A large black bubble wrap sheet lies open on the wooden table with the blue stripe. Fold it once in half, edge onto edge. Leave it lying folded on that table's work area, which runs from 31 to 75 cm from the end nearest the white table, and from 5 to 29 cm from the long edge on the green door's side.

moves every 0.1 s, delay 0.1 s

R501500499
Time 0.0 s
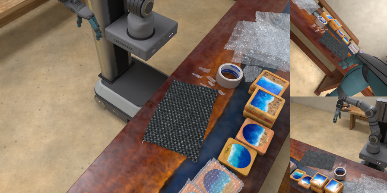C554 R451634419500600500580500439081t513490603i518589604m503590605e480602489

R513501492500504500500t500506501i500494501m500494500
R531502480500509500500t500511501i500489501m500488500
R547503471500514500500t500512501i500488501m500488500
R554504466500516500500t500511500i500490500m500489500
R554505466500517500500t500509500i500495500m500498500
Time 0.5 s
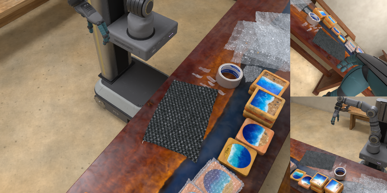C554 R465635410500600500570500428060t513503605i518575606m503576605e485601492

R554506465500517500500t500501500i500500499m500498500
R554508466499517500500t500504500i500499500m500498500
R554509466499517500500t501515499i500491500m500493500
R554510466499518500500t500501500i500498500m500498500
R554511466500518500500
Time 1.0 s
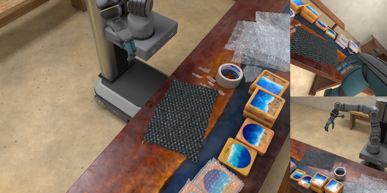C554 R487638396500600500550500414044t513514604i518569605m503571605e489600492

R553513466499519500500m500501500
R553515466499520500500
R552517466499521500500
R551519467500521500500
R548522469500522500500
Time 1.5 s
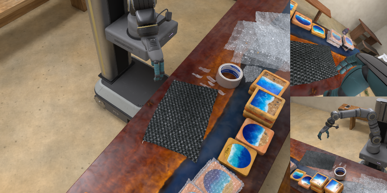C554 R511645380500600501521500402052t513507605i518572605m503572605e493602484

R546524471499522501500
R540525474499523501500
R535526478499523500500
R528527482499523500500
R522528486499521500500
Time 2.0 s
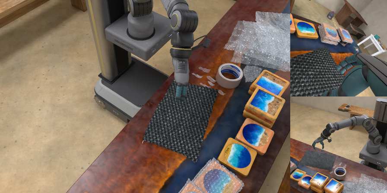C554 R529656368500600501486501401052t513507605i518572605m503572605e504611470

R515527490499520500500
R509526494500518500500
R505520497500514500500
hold
hold
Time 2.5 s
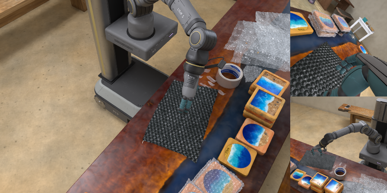C554 R535668364500600500459500409052t513507605i518572605m503572605e514620462

hold
R499502500
R498511500
R496520500
R496525500
R497524499
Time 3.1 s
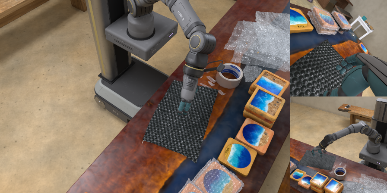C554 R534671364500600500459500409052t513507605i518572605m503572605e514620462

R498520500
R499516500
R499512500
R500509500
R500506500
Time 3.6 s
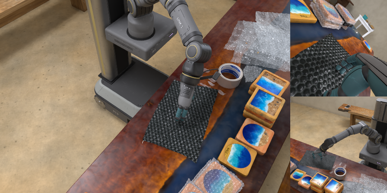C554 R533680364500600500459500409052t513507605i518572605m503572605e515620462

R500504500
R500504500
hold
R500503500
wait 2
Rt500503500i500496500m500497500
Rt500505500i500495500m500495500
Ri500495500
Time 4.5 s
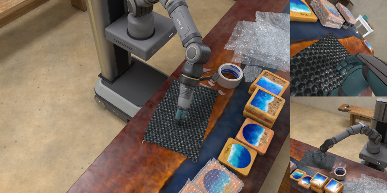C554 R533681364500600500459500409051t513507605i518570605m503571605e515620462

Rt500505500i500495500m500495500
Rt500504500i500495500m500495500
Rt500504500i500495500m500495500
Rt500504500i500495500m500495500
Rt500504500i500495500m500496500
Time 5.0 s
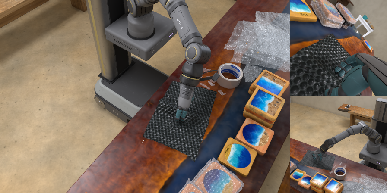C554 R533681364500600500459500409039t512511605i518564605m503563605e515620462

R500502500t500505500i500495500m500496500
Ri500495500m500496500
R500503500t500505500i500495500m500496500
Rt500505500i500495500m500496500
Rt500506500i500495500m500496501
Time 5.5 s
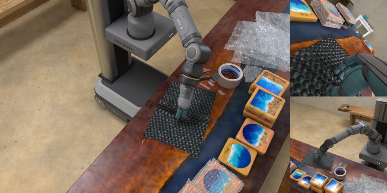C554 R533681364500600500459500409028t512516605i518557605m504557605e515620462

Rt501506500i500495500m500496501
Rt501506500i500495500m500495500
Rt500506500i500495500m500495500
Rt500506500i500495500m500495500
Rt500506500i500495500m500495500
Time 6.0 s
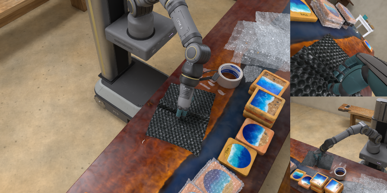C554 R533681364500600500459500409013t512524605i518549605m504549605e515620462

Rt500507500i500495500m500495500
R500503500t500507500i500494500m500495500
Rt500508499i500494499m500494499
R500503500t500503499i500493498m500494499
Rt501507498i500497499m500498499
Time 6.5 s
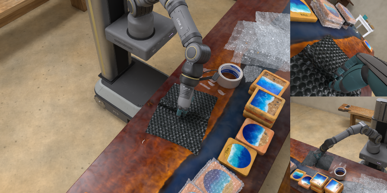C554 R533681364500600500459500409005t512527606i518544606m503545606e515620462

Rt502520493i499489496m500495497
Rt504532486i498482491m501491494
Rt505538480i497477487m501488493
Rt505537481i497478488
R500502500
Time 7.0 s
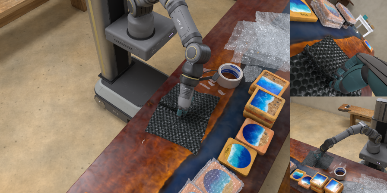C554 R533681364500600500459500409002t512529605i517542605m504543605e515620462

hold
hold
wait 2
R500500499
R500494499e500492500
R500486500e500484500
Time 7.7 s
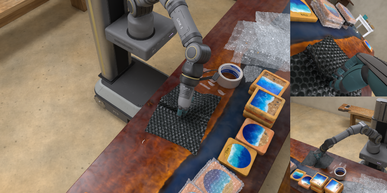C554 R533681364500600500459500409001t512529605i518543606m505543605e515620462

R500477500e500476500
R500471500e499474501
R500468500e499473501
R500471500e500474501
R500474500e500475500
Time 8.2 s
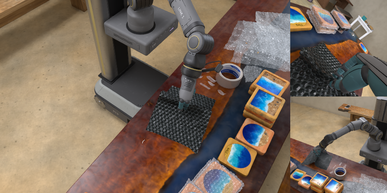C554 R533669364500600500459500409001t512529605i518543606m505543605e515611462

R500476500e500476500
R500476500e500476500
R500476500e500476500
R501476500e500476500
R500477499e500476500
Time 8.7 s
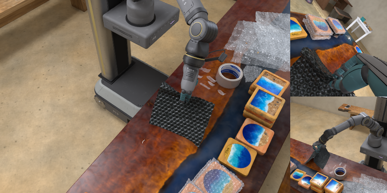C554 R533658364500600500459500409001t512529605i518543606m505543605e515599462

R500476500e500475500
R500475500e500475500
R500477500e500475500
R500483500e501478499
hold
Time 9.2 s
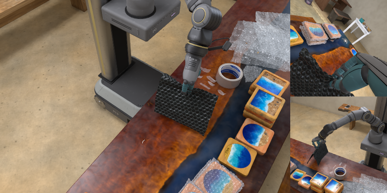C554 R533647364500600500459500409001t512529605i518543606m505543605e515588462

R500497500
hold
hold
hold
hold
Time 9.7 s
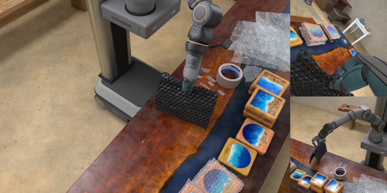C554 R533646364500600500459500409001t512529605i518543606m505543605e515585462

hold
hold
hold
hold
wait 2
R506497508
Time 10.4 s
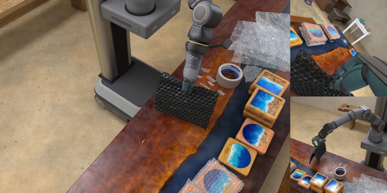C554 R533646364500600500459500409001t512529605i518543606m505543605e515585462

R513493516
R521490527500502500500
R526487534500504500500
R529487539500505500500
R531488540500506500500
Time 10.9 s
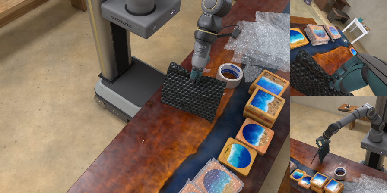C554 R541642374500600500456500410001t512529605i518543606m505543605e517581468

R531490540500507500500
R531492540501507500500
R528494537501506500500
R524496532501505500500
R520498526
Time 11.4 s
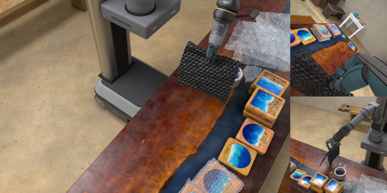C554 R555638392500600500448500415001t512529605i518543606m505543605e521576478

R515499520501502500500
R507502509506501496500
R500505499511500492500
R494508491515500489500
R492509489516500489500
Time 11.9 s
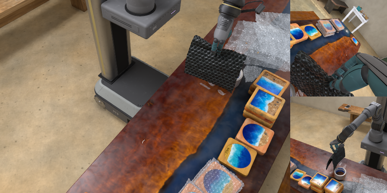C554 R560639398506599508446510417001t512529605i518543606m505543605e522576479

R491510487517500488500
R490510486517500488500
R488511484517500488500
R487512483517500488500
R485514480517500488500
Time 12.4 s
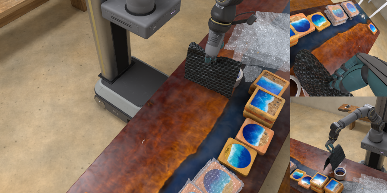C554 R555644392525590536451544425001t512529605i518543606m505543605e517583466

R484515477516500487500
R482518473515500488500
R479521470514500489500
R479524472
R481523475502500498500
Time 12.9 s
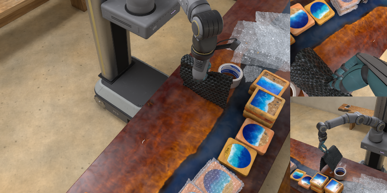C554 R548652382539575554460567437001t511529605i518543606m505543605e513598451

R484521478496500502500
R484526478493500505500
R483534476490500507500
R485539477490500507500
R488539482492500505500
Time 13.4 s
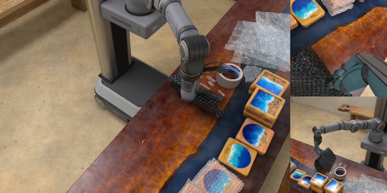C554 R540665371535580548457559432001t511529605i518543606m505543605e511617444

R492533488495500503500e499523496
R495525493e499518497
R497516496e498508500
R498507499
hold
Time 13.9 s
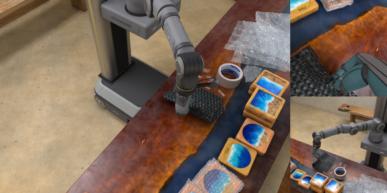C554 R536677367532584544455554429001t511529605i518543606m505543605e511624443

R500500500
hold
hold
hold
Rt505533483i498480489m499492495
Rt503519492i499491495m499499498
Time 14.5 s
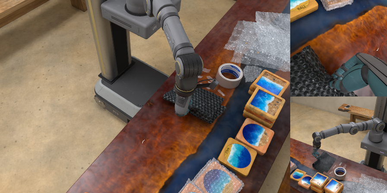C554 R536678367532584543455554428001t511529605i518543606m505543605e510623443

Rt502502498i500505499m500507500
Rt501495500i500512501m501509501
Rt502494500i501510500m500508501
hold
Rt500498500i500501499m500502500
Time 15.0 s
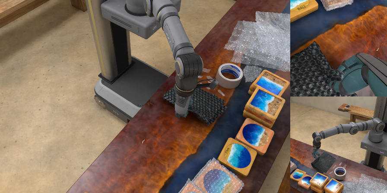C554 R536678367532584543455554428015t513526604i518554606m504553605e510623443

hold
R499498498499500501500t500495500i500504500m500505500
R497495494496500503500t500489500i500510500m500510500
R494488490492500506500t500489500i500510500m500510500
R492477487488500509500
